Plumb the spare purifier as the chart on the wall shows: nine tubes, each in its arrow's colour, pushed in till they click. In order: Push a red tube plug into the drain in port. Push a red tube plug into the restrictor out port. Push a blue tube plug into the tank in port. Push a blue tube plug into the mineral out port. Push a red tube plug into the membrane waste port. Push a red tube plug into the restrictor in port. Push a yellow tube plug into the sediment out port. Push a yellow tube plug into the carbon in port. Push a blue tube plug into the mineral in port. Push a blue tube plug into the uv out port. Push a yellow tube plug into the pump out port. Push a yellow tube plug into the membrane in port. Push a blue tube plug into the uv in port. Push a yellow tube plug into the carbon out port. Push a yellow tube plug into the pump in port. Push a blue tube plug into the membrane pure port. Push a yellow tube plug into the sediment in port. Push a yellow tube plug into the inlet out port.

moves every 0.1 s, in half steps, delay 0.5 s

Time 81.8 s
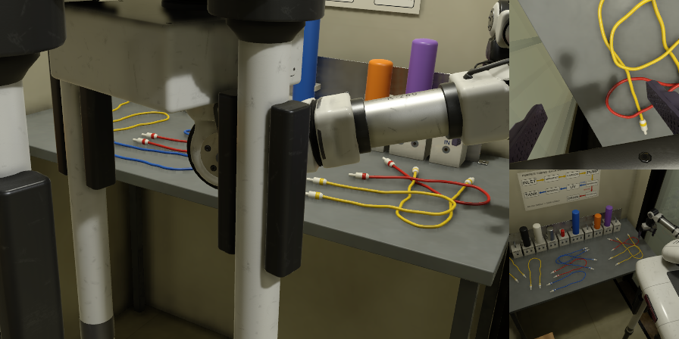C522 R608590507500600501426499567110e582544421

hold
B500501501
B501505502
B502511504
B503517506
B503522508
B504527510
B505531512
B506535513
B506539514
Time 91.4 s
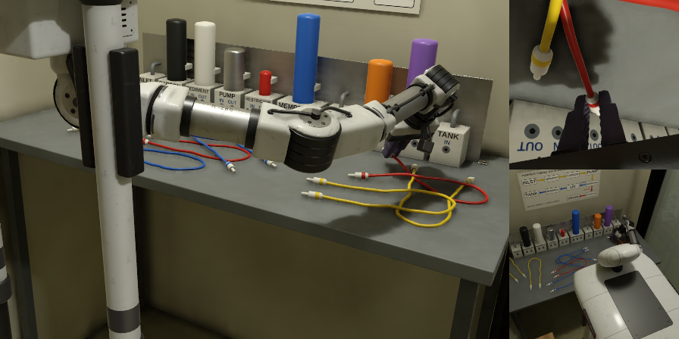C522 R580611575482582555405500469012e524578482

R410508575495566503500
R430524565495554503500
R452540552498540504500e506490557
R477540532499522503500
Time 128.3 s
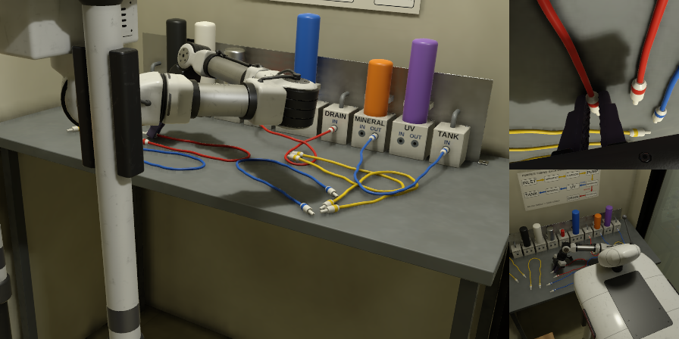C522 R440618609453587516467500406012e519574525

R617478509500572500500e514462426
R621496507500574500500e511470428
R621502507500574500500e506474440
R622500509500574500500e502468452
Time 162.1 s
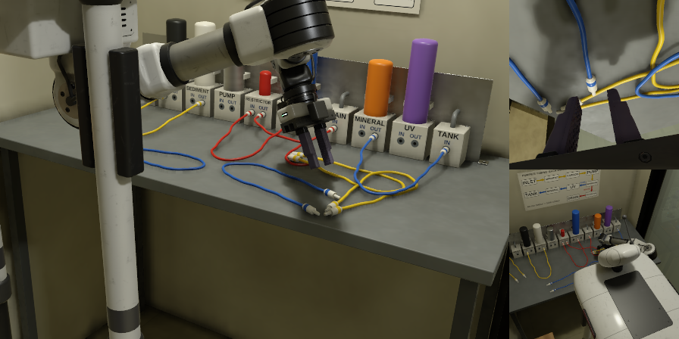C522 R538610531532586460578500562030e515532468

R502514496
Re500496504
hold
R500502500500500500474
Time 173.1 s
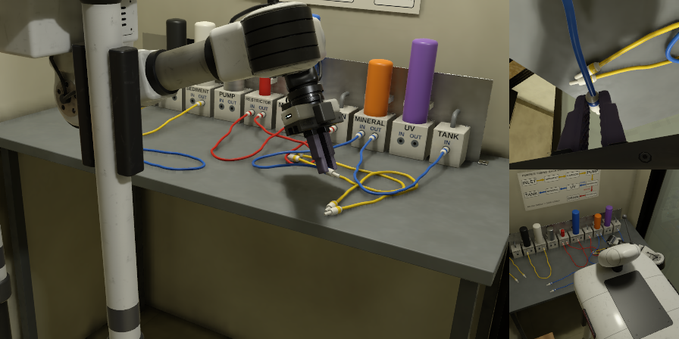C522 R541605518535587464571501571012e510535452

R571502579502428499500e514530512
R569502580502428499500e516532516
R571502579500426500500e518536519
R571502579500426500500e522542529
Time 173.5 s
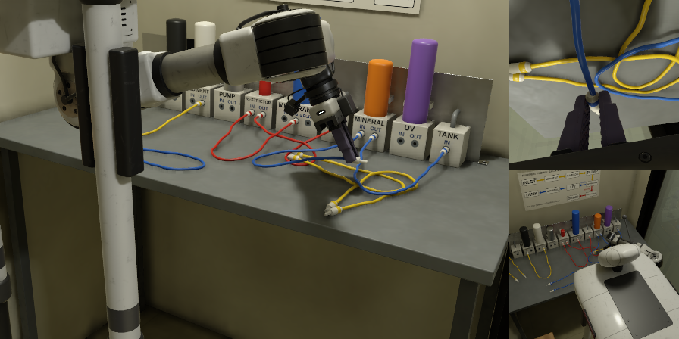C522 R556605535548587486527501596012e513539456

R571502579500428500500e524548537
R569504580503430501500e526548552
R567508577503432501500
R558522566502444499500
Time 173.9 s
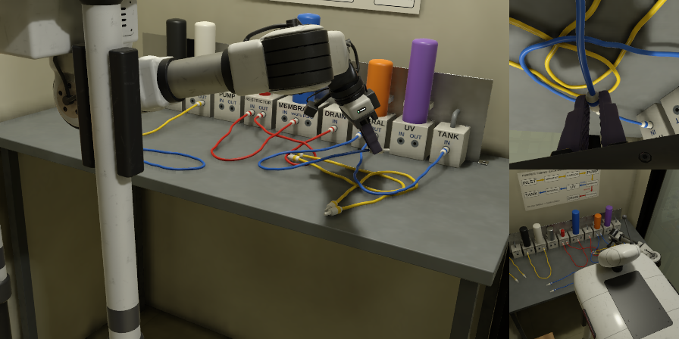C522 R569605549549587509482500598012e515543458

R543534553500458500500
R528538535500476500500
R513530518
R503516505
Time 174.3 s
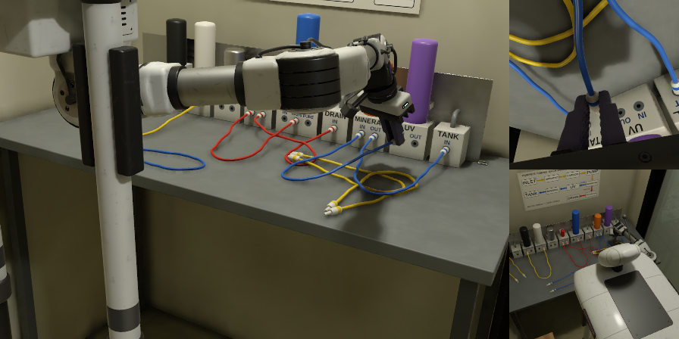C522 R585605568536587534431500572012e522555470

R501506502500500500500
hold
hold
R502500503
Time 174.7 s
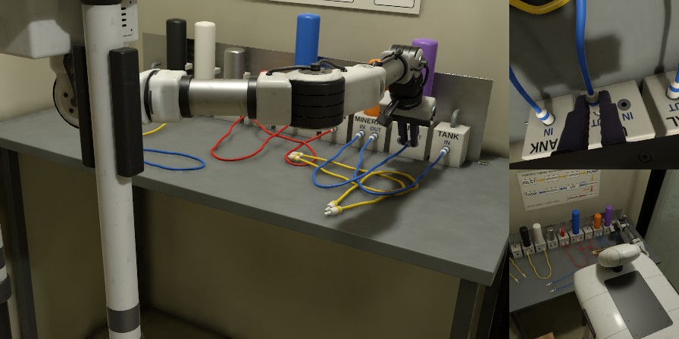C522 R593611577525587543414500551012e525563480

R504500507
R506500510
R505500513
R508500514
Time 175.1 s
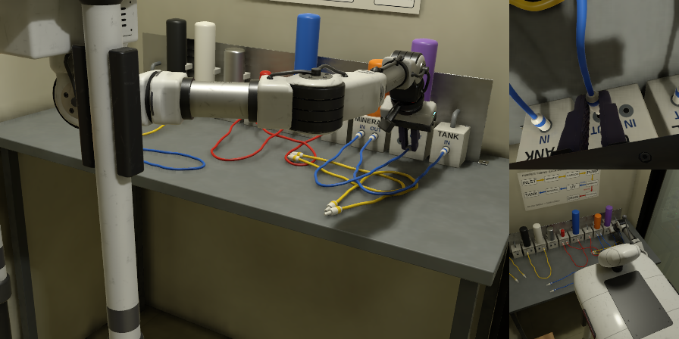C522 R594612578526587543414500551012e525564480

R510500517
R514502524e501498529
R517502529e503498536
R517502529
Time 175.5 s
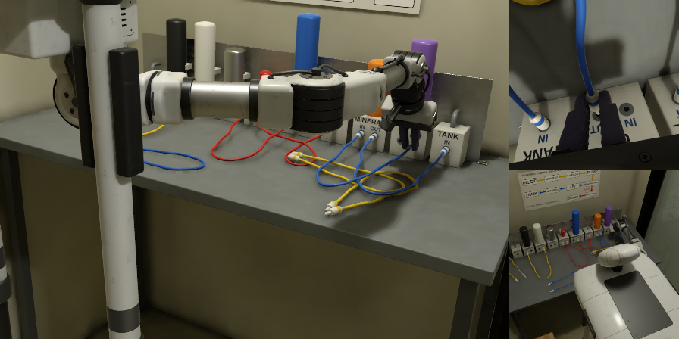C522 R595612579525587543414500551012e525564483

R520502533
R520502533
R514502524
R505500509
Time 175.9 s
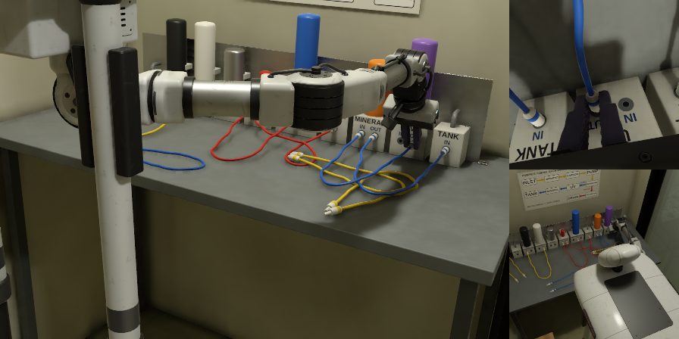C522 R596612582525587542414500551012e525564486

R498500497
R496500493
hold
R495500496
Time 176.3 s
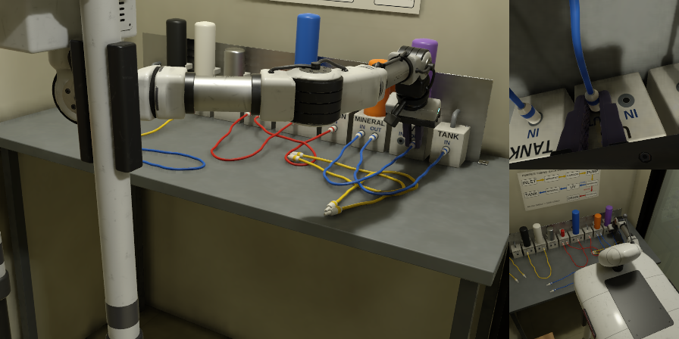C522 R597612583523589540414499551013e526563491

hold
R495500496500500500513
hold
hold
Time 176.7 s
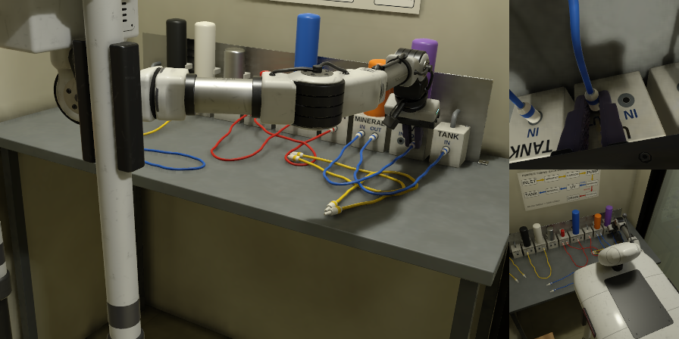C522 R597612584526587543414501551012e526564488

hold
hold
hold
R497500499
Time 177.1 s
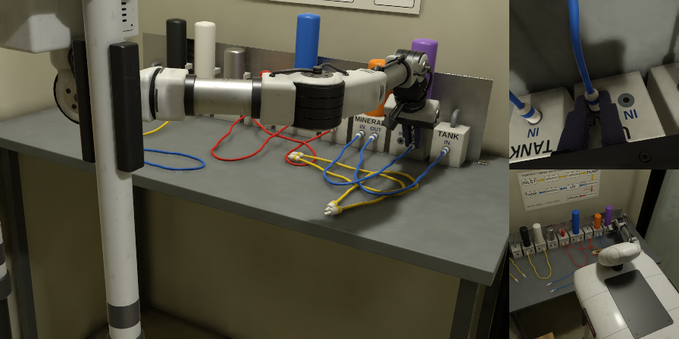C522 R597612584527586543414501552012e525564487

R488488496501494502500
R475476489500486500500
R447474485500470500500
R415478483500454500505
R392488483499440503500
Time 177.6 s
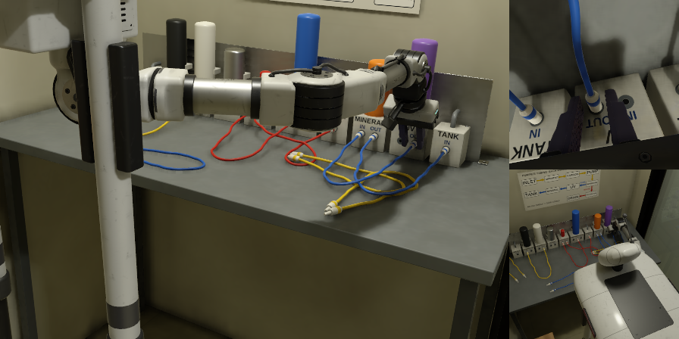C522 R596612583526587543414501551025e525564486

R380496483499432503500e489514446
R376500483501428502500e488514453
R373500483500428500500
R373496483500428500500
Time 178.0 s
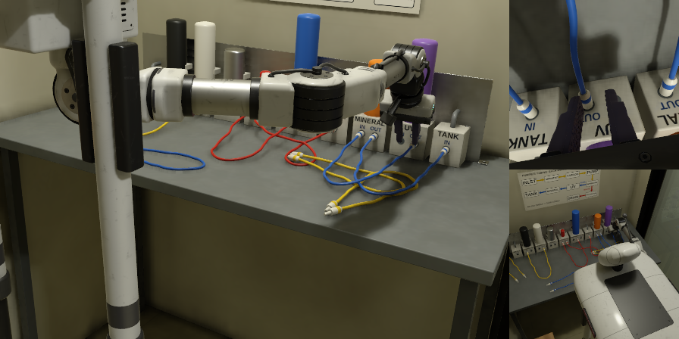C522 R588608581519587546407501538025e524564478

R373504483499428503500
R384504485499434503500e498516497
R398504489499442503500e499506498
R428508492498458501500e501506506
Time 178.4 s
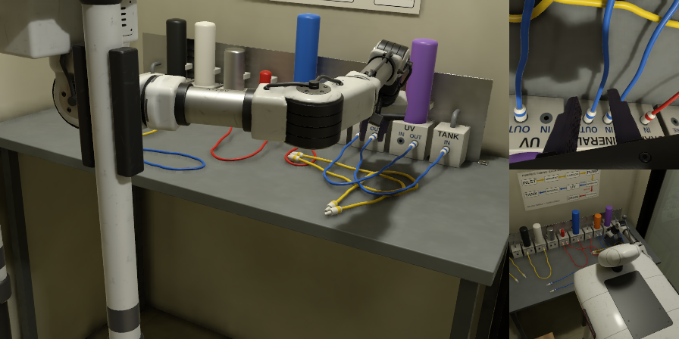C522 R564607577496587550400500491030e522567469

R456512496498474501500
R479508501
hold
R500500500
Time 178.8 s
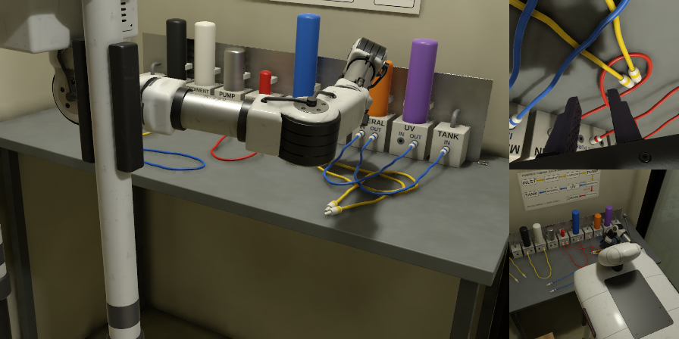C522 R539607574473587542416500446030e521571466

hold
hold
hold
R508504486490496499488
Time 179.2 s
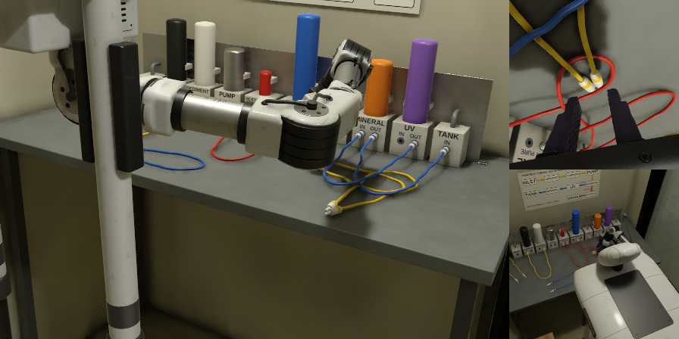C522 R531609573467587537426500433030e521572467

R514508473480494498500
R512520477477494504500
R506530490481498511500
R498534501486500515500
R493530509488500512500
R488526512492500507500
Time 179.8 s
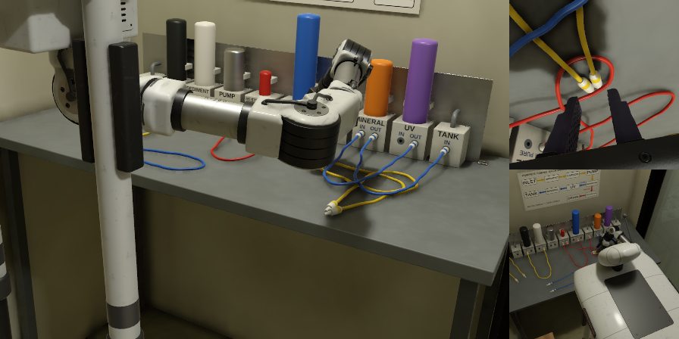C522 R532610571466589532427497432030e522570468

R487522513496500505500
R490516511
R492510510500500500500
R492506510504500495500
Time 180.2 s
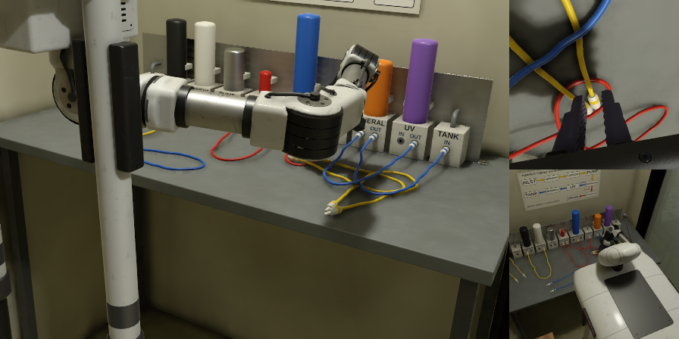C522 R533615569459589520429483432018e523572475

R490504511508500490500
R490504511513500487500
R491504512516500484500e495504473
R493504511516500484500e495502473
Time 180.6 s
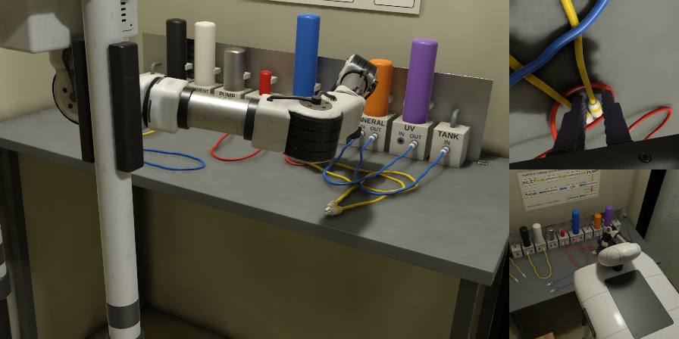C522 R530619572456588518429479432018e524574477

R493504509513500487500
R493506509509500492481
hold
hold
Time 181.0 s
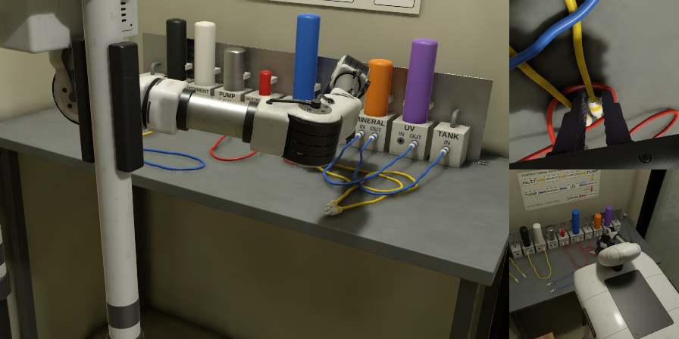C522 R528620574463590524428488431018e523575473

hold
hold
hold
R505492497
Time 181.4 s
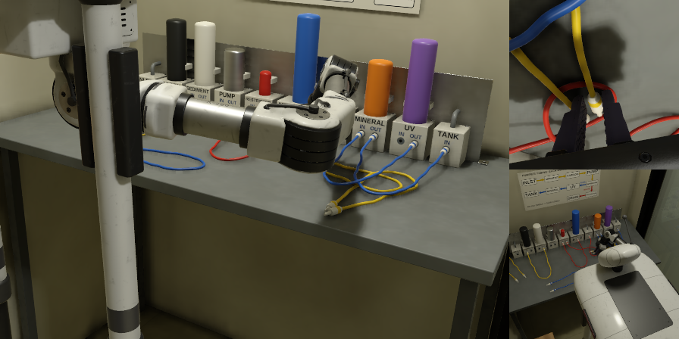C522 R528620575471590531428500431019e522575470

R510472489500502500500
R507444480500510500500
R492426475500520500500e492462463
R458426481503538501500e485454448
R425440491503556501500e482454446
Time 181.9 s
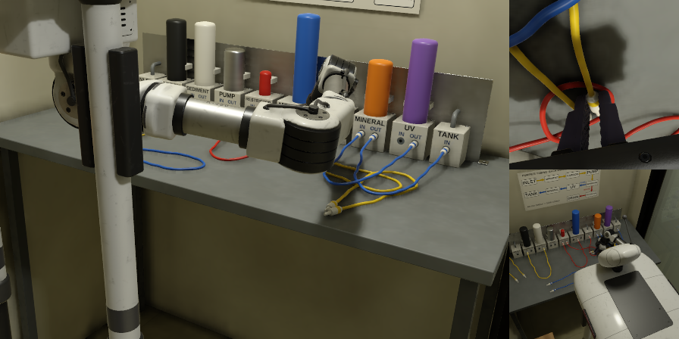C522 R527620575470590531428500431012e522575470

R396464509501564502500e485452460
R381484522502566503500e494450490
R374496536504564502500e504440523
R376500542504562502500e515436556
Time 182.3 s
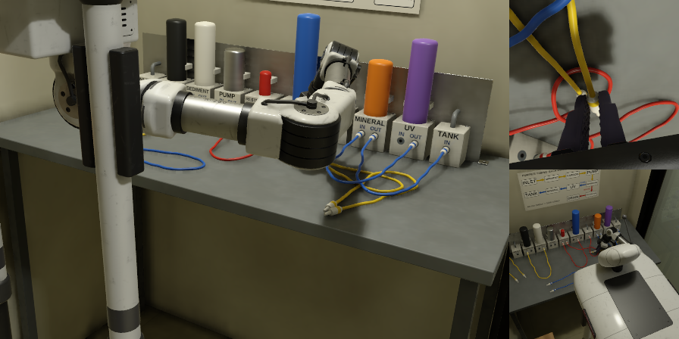C522 R527608571474590534421500439012e520568463

R378500550504556502500e520432600
R386500559504552502500
R395500574503546501500
R409500589503540501500e499456685
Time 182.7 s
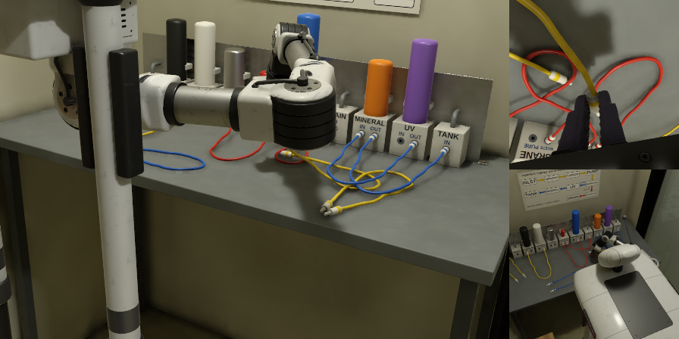C522 R505602574492590543402500480012e519557460

R438500607503534501500e484468673
R468500617503528501500e472484652
R499500624503522501500e469500623
R524502626504518500500e471510596
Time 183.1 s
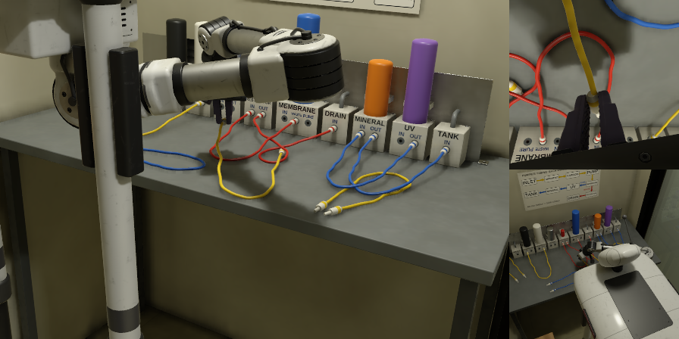C522 R480602585509589545402500519012e523544486

R545508622503516498500e476520577
R557518615503512498500e479526566
R558536601502508499500e483534554
R550550580503504501500e488540542
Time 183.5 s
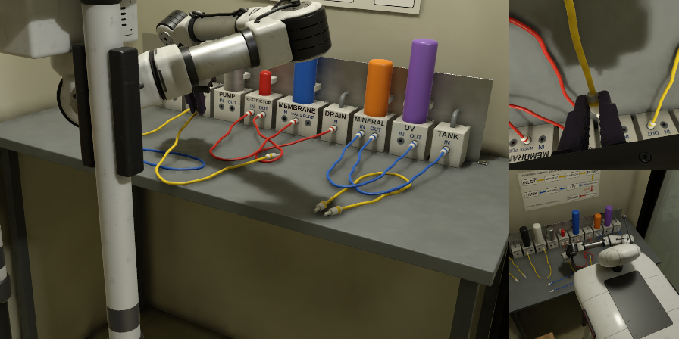C522 R469602607519588543409500540012e518540519

R533548548
R518534522502502499500
R509518507
R504506502500500500500
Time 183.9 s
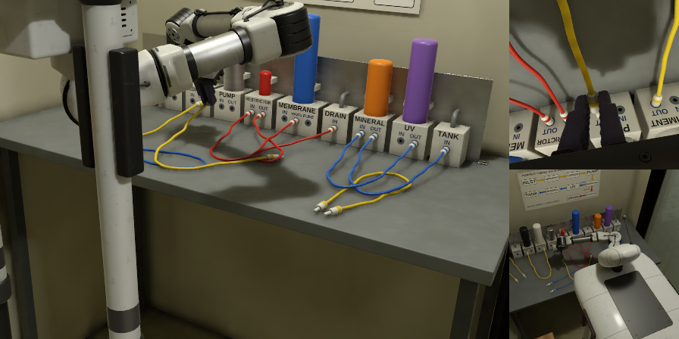C522 R478604632525587543413501550012e513545534

hold
hold
hold
hold
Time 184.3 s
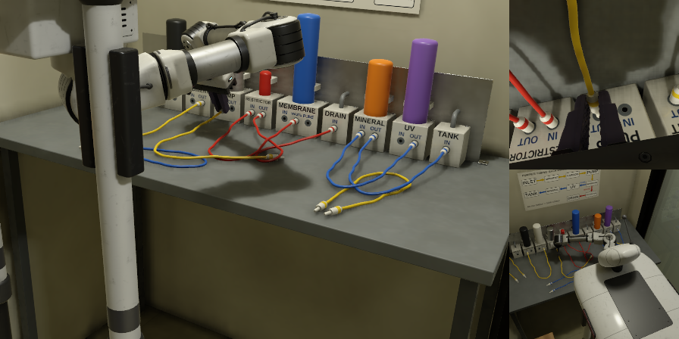C522 R483613641526586543414500551012e512550538

R501500502490500506500
R502500503481500511500
R504498507485500509500
R505500509
